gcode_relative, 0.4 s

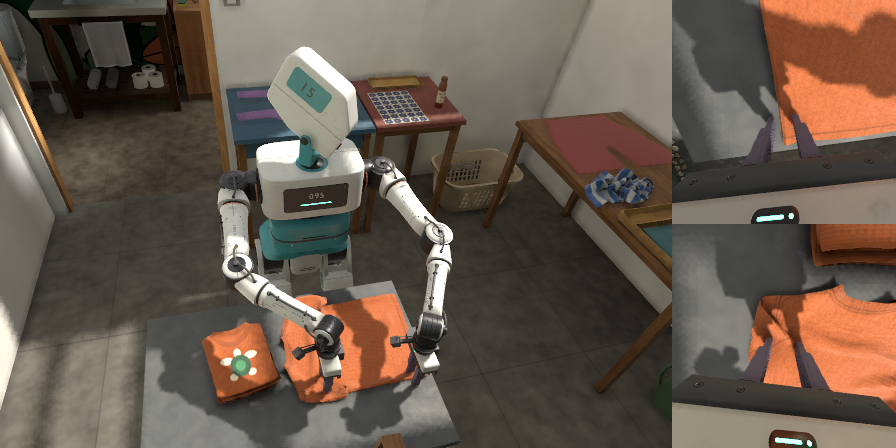R 574 -56 817, 0 0 -100, -100 -1 0, 42. L 614 207 814, 0 0 -100, -100 0 0, 32. Base. Camera 1205 -251 2069, -70 21 -68, 24 97 6

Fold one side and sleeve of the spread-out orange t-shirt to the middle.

T1 G91 G1 X-6.1 Y0.2 Z-0.7 A0.1 B-0.1 C-0.1 S31.9
T2 G91 G1 X-3.7 Y0.1 Z0.8 A0.0 B-0.3 C-0.1 S13.9
